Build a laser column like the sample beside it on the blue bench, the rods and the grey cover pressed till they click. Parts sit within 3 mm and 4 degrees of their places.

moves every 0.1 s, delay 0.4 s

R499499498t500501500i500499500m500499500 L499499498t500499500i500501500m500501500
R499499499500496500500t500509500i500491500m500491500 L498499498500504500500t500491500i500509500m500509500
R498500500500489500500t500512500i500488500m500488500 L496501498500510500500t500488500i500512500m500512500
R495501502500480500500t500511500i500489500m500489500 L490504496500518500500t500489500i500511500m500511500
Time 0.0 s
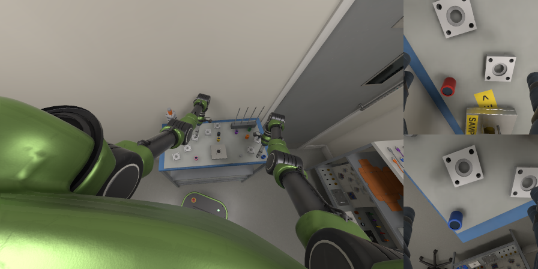C561 R600717347500600500534500594126t500425646i512574647m488574647e578630287 L496717384500600500466500406126t500575645i512426647m488426647e474631324

R491503504500473500500t500510499i500490499m500490499 L482509494500525500500t500489500i500511500m500511500
R484504505500467500500t500511500i500489500m500489500 L471514488500531500500t500489500i500511500m500511500
R477504506500463500500t500511500i500489500m500489500 L461519481500535500500t500489500i500511500m500511500
R470503505500460500500t500512500i500488500m500488500 L454520470500538500500t500489500i500511500m500511500
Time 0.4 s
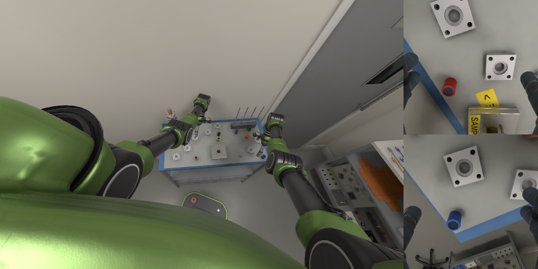C561 R600717347500600500528500596111t500435646i512563647m488563647e578630287 L495717384500600500461500408112t500565646i512436647m488436647e474631324

R464501503500459500500t500511500i500489500m500489500 L451517459500539500500t500489500i500511500m500511500
R459498499500459500500t500511500i500489500m500489500 L451510448500537501500t500489500i500511500m500511500
R455496496501459500500t500511500i500488500m500488500 L452502440501534501500t500489500i500511500m500511500
R451494495501459500500t500512500i500488500m500488500 L455495436501531501500t500489500i500512500m500512500
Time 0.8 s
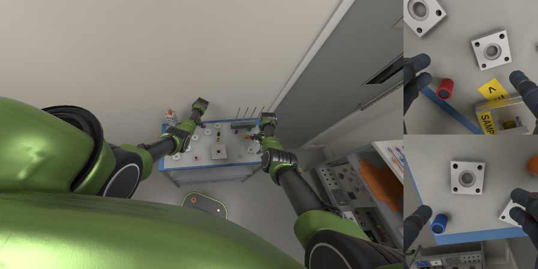C561 R595719349499600500491500600086t500448646i512551647m488551647e574629289 L486722380501600500432501427086t500552646i512449647m488449647e471637317

R447493494501458500500t500512500i500488500m500488500 L457490434500528501500t500488500i500512500m500512500
R444492495500458499500t500505499i500496499m500496499 L459486434500521501500t500498500i500501500m500501500
R442492496500459499500t500519494i500485496m500485496 L459484435t500487497i500510498m500510498
R442491497500460500500t500504499i500497499m500497499 L461483438500506500500t500495500i500505500m500505500
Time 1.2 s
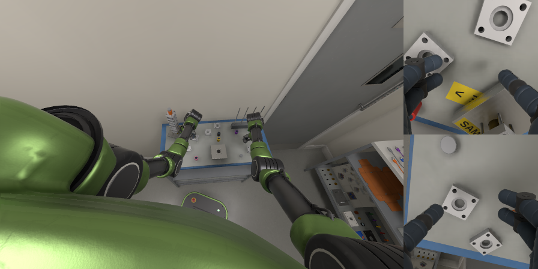C561 R582718350499600500447500585058t500461646i512537647m488537647e564636283 L471725365501600500408501460060t500539646i512462647m488462647e463651294

R443491497500462500500t500517495i500487497m500487497 L462483441t500487497i500510498m500510498
R448490496500465500500t500496503i500503502m500503502 L466485447t500475490i500521494m500521494
R455489495500469500500t500494503i500503502m500503502 L470487453t500502500i500500501m500500501
R464489494500474501500t500491503 L475489462t500510503i500494502m500494502
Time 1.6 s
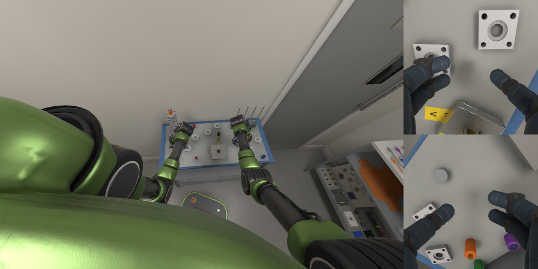C561 R564716349500600500415500552030t500477643i512524645m488524645e555643274 L457721344500600500402500481039t500528645i512471646m488471646e454657267

R472489493500479501500 L479491469
R481492494500486501500 L486494479
L492497488
R496498497500497500500
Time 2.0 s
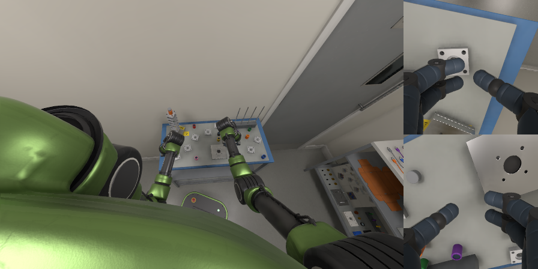C561 R547713348501600500401501516032t500476645i512524646m488524646e548647268 L447717327501600500402501483017t500516642i512482645m488482645e450656247

hold
hold
hold
hold
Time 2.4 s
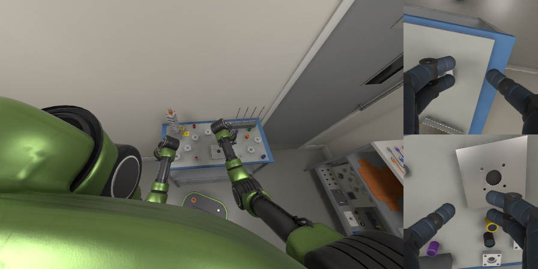C561 R541710347500600500400500500035t500473645i512525647m488525647e546649264 L442715321501600500402501482034t500526645i512475647m488475647e450654238

hold
L501499498
R501499498 L501499497
hold
L500499498
hold
R500499499 L500499499
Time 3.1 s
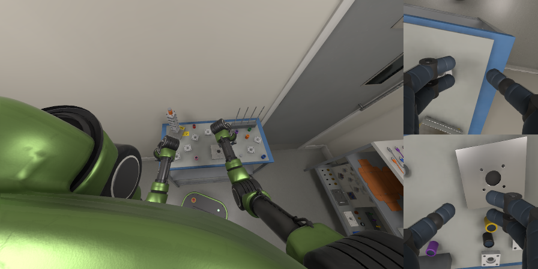C561 R541710347500600500400500499035t500473645i512525647m488525647e546649263 L442715321500600500402500482035t500527645i512475647m488475647e450654238

hold
B501499501
B504493510
B509482525
B516470541
B523460554
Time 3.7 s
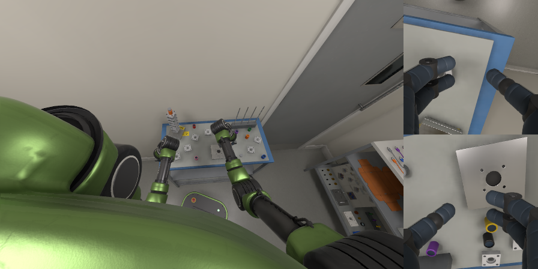C561 R541710346500600500400500499035t500473645i512525647m488525647e546649263 L442715320500600500402500482035t500527645i512475647m488475647e450654238

B528453565
B531449571
B531448573
B530451570
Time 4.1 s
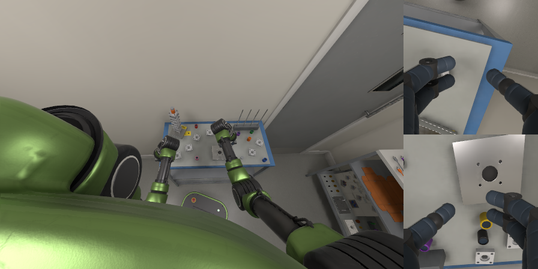C561 R543710346501600500400501499035t500473645i512525647m488525647e549649263 L444715321501600500402501482035t500527645i512475647m488475647e453654238

R497499500 B526456563
B521464551
B515474537
B508486521
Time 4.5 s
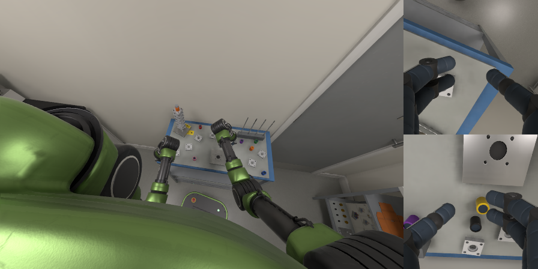C561 R541710347500600500400500499035t500473645i512525647m488525647e545649264 L441714321500600500402500482035t500527645i512475647m488475647e449654238

hold
hold
hold
hold
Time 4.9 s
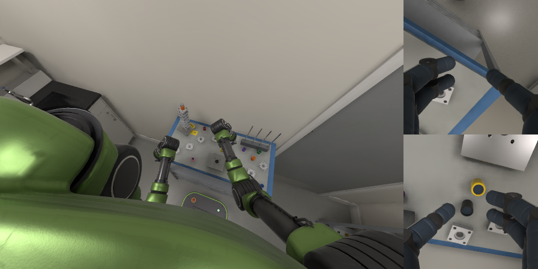C561 R540710346500600500400500499035t500473645i512525647m488525647e544649263 L441715320500600500402500482035t500527645i512475647m488475647e448654237

hold
hold
hold
hold
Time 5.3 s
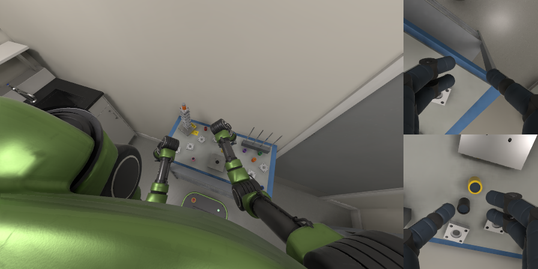C561 R541710346500600500400500499035t500473645i512525647m488525647e547649263 L442715320501600500402501482035t500527645i512475647m488475647e451654237

hold
hold
hold
hold
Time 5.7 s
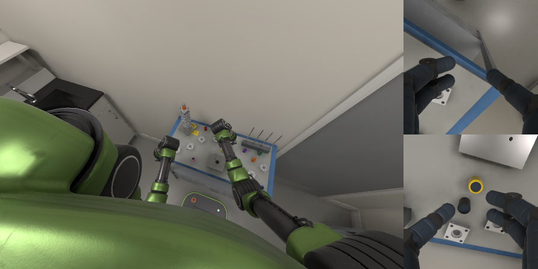C561 R541710346500600500400500499035t500473645i512525647m488525647e546649263 L442715320500600500402500482035t500527645i512475647m488475647e450654238

hold
R501502499 L501502499
R500508498e500509500 L500508499e500509500
R500517498e500518500 L500517499e500518500
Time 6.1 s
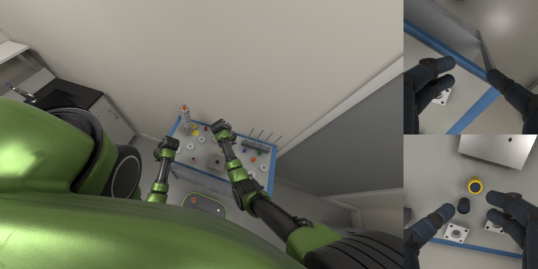C561 R541710346500600500400500499035t500473645i512525647m488525647e546649263 L442715320500600500402500482035t500527645i512475647m488475647e450654238

R500525498e500526500 L500525499e500526500
R500527499e500528501 L500527499e500528500
R501524500e500526501 L501524499e500526500
R501515500e500518501 L501515499e500518500
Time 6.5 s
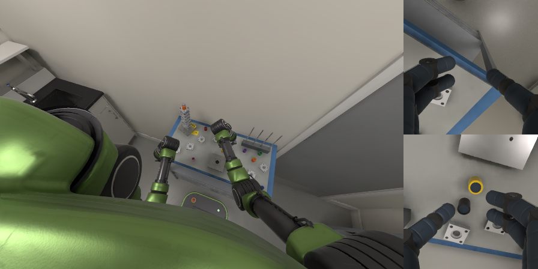C561 R541711346500600500400500499035t500473645i512525647m488525647e546649263 L442715320500600500402500482035t500527645i512475647m488475647e450654238

R501507499
hold
R500500498
hold
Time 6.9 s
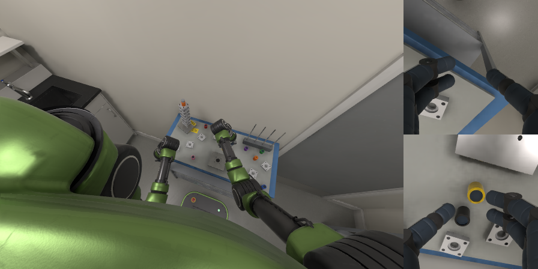C561 R541711346500600500400500499035t500473645i512525647m488525647e546648263 L442715320500600500402500482035t500527645i512475647m488475647e450653238

L500500499
hold
R499502499
R497508499
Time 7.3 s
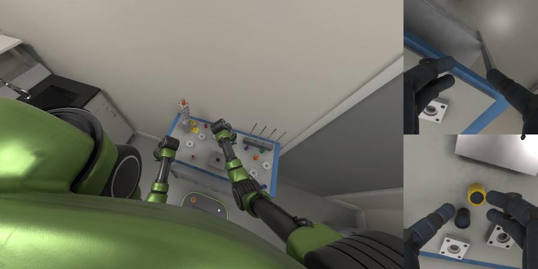C561 R541710346500600500400500499035t500473645i512525647m488525647e546649263 L442715320500600500402500482035t500527645i512475647m488475647e450654238

R496514499
R496518499
R497518499
R498517499
R499516499
R500514499
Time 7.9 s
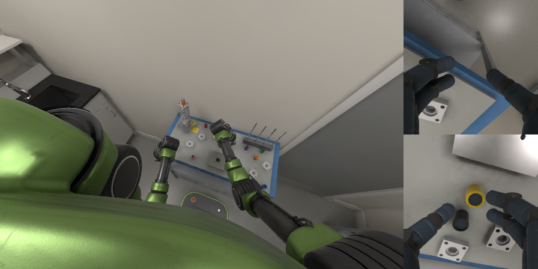C561 R540712346500600500400500500035t500473645i512525647m488525647e546649264 L442715320500600500402500482035t500527645i512475647m488475647e450654238

R501511498501501500500
hold
hold
R500500499
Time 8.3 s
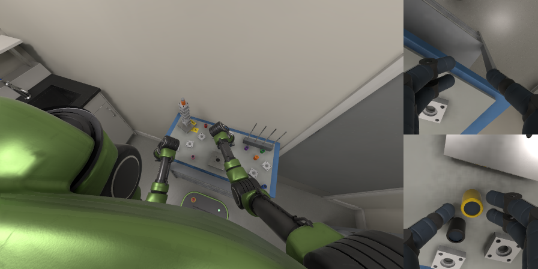C561 R539718346500600499400500499035t500473645i512525647m488525647e545648265 L442715320500600500402500482035t500527645i512475647m488475647e450654238

hold
hold
hold
Rt500502500i500497500m500497500
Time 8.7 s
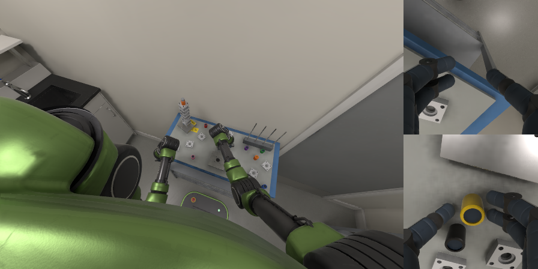C561 R539721346500600500400500500035t500473645i512525647m488525647e545648265 L442715320500600500402500482035t500527645i512475647m488475647e450654238

Rt500505500i500495500m500495500
Ri500495500m500495500
Rt500505500i500495500m500495500
Rt500505500i500495500m500495500
Rt500505500i500495500m500495500
Rt500503499i500497499m500497499
Rt500506498i500495498m500495498
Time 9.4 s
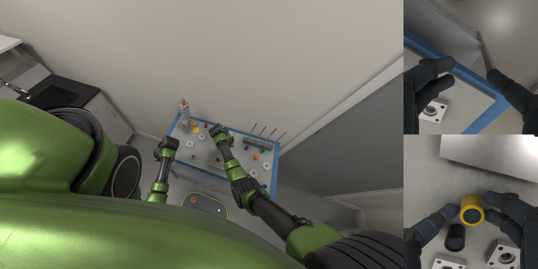C561 R539721346500600500400500500027t500477645i512521647m488521647e545648265 L442715320500600500402500482035t500527645i512475647m488475647e450654238

Rt500508497i500494498m500494498
R500492498500499500500
R499484497500497500500t500508497i500494498m500494498
R494477490500493500500
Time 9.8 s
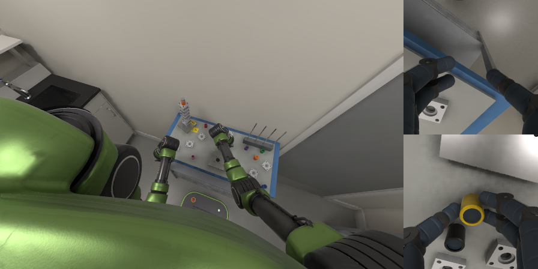C561 R539721346500600500400500500019t500481645i512517647m488517647e545648265 L442715320500600500402500482035t500527645i512475647m488475647e450654238

R489476481500489500500
R484479469500484500500t500507498i500493498m500493498
R482483459500481500500
R480487456500480500500
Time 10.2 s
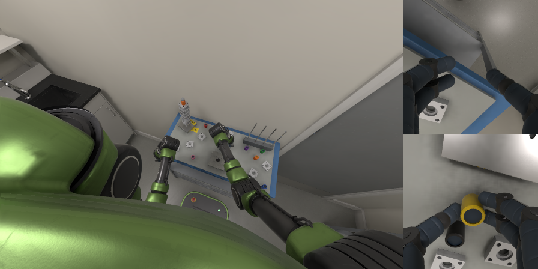C561 R539718346500600500400500499017t500483645i512517646m488517646e545648264 L442715320500600500402500482035t500527645i512475647m488475647e450654237

R480491458500482500500
R482493465500486500500
R486496471499491500500
R491497480
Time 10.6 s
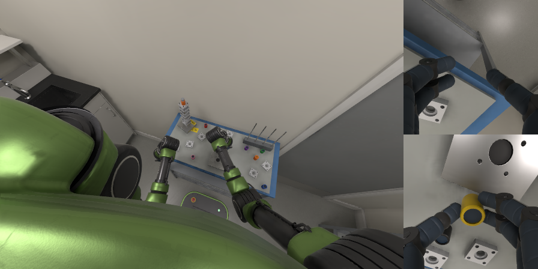C561 R534712336500600500402500481017t500482645i512517646m488517646e546652254 L442715320500600500402500482035t500527645i512475647m488475647e450654237

hold
R498499495
R499500498500500501500
hold
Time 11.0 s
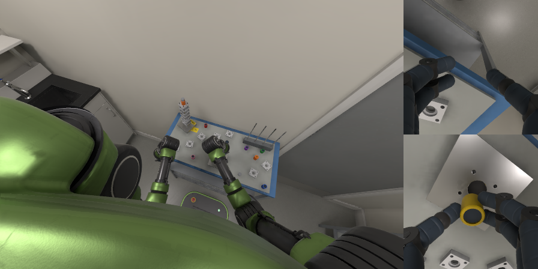C561 R528710326501600500406501467017t500482645i512516646m488516646e549656242 L442715321500600500402500482035t500527645i512475647m488475647e450654238

hold
R501505499
R501511499500500501500
R501515499
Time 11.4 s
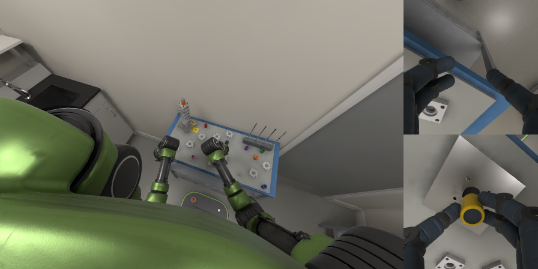C561 R527710324500600500406500466017t500482645i512516646m488516646e549656240 L442715321500600500402500482035t500527645i512475647m488475647e450654238

R501515499500500502500
R500513500
R500511499
R500507499
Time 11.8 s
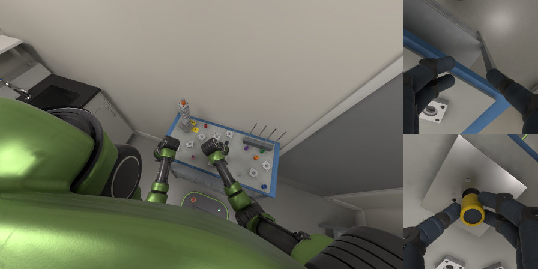C561 R528712324499600500406499466017t500482645i512516646m488516646e549656240 L442715321500600500402500482035t500527645i512475647m488475647e450654238

hold
hold
hold
Rt500506498i500495498m500495498
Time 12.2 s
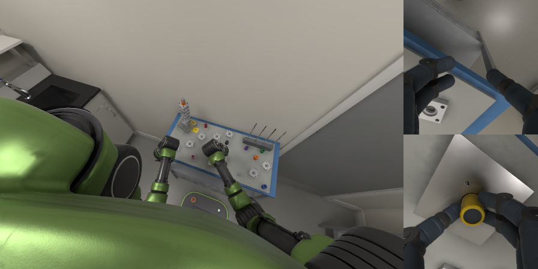C561 R528716324498600500406498466017t500482645i512516646m488516646e549656240 L442715321500600500402500482035t500527645i512475647m488475647e450654238

Rt500502500i500498500m500498500
Rt500499500i500501500m500501500
Rt500498500i500502500m500502500
Rt500497500i500503500m500503500
Rt500496500i500504500m500504500
Rt500493500i500507500m500507500
Rt500495500
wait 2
